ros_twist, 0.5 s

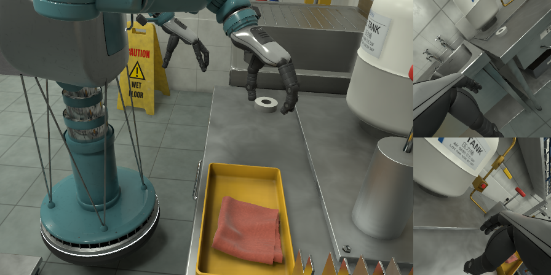R 559 -409 952, 10 -11 -99, 69 -71 15, 75, tips 15 2 124, 21 91 125, 4 91 125. L 345 -35 864, 0 0 -100, -100 0 0, 96, tips 15 12 123, 21 -106 124, 4 -106 125. Camera 474 -1013 1241, -5 84 -54, 100 8 4

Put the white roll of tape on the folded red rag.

right_twist: {linear: {x: 0.009, y: 0.114, z: 0.001}, angular: {x: 0.06, y: 0.12, z: 0.67}}
right_gripper: {position: 0.075}
right_thumb: {thumb_x: 0.000, thumb_y: 0.000, thumb_z: 0.000}
right_index: {index_x: 0.000, index_y: 0.000, index_z: 0.000}
right_middle: {middle_x: 0.000, middle_y: 0.000, middle_z: 0.000}
left_twist: {linear: {x: 0.000, y: 0.000, z: 0.000}, angular: {x: 0.00, y: 0.00, z: 0.00}}
left_gripper: {position: 0.096}
left_thumb: {thumb_x: 0.000, thumb_y: 0.000, thumb_z: 0.000}
left_index: {index_x: 0.000, index_y: 0.000, index_z: 0.000}
left_middle: {middle_x: 0.000, middle_y: 0.000, middle_z: 0.000}
